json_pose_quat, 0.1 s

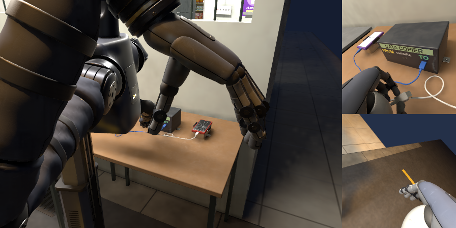R 306 -455 539, 0 0 -100, 100 0 0, 96, tips 15 -12 123, 21 106 124, 4 106 125, -13 107 122, -28 104 102. L 137 391 77, 27 14 -95, 47 -88 0, 4, tips 19 -33 107, 18 -59 108, 7 -45 63, -10 -43 56, -22 -42 51. Base. Camera 281 -720 675, -5 91 -41, 100 6 2
{"right": {"position": [0.306, -0.455, 0.539], "rotation": [0.000, -0.707, -0.707, 0.000], "gripper": 0.096, "thumb": [0.015, -0.012, 0.123], "index": [0.021, 0.106, 0.124], "middle": [0.004, 0.106, 0.125], "ring": [-0.013, 0.107, 0.122], "little": [-0.028, 0.104, 0.102]}, "left": {"position": [0.137, 0.391, 0.077], "rotation": [0.036, -0.959, -0.238, -0.151], "gripper": 0.004, "thumb": [0.019, -0.033, 0.107], "index": [0.018, -0.059, 0.108], "middle": [0.007, -0.045, 0.063], "ring": [-0.010, -0.043, 0.056], "little": [-0.022, -0.042, 0.051]}, "base": [0.000, 0.000, 0.000]}

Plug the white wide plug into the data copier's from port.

{"left": {"position": [0.111, 0.412, 0.076], "rotation": [0.048, -0.936, -0.317, -0.148], "gripper": 0.000, "thumb": [0.020, -0.052, 0.094], "index": [0.023, -0.039, 0.095], "ring": [-0.010, -0.043, 0.055]}}
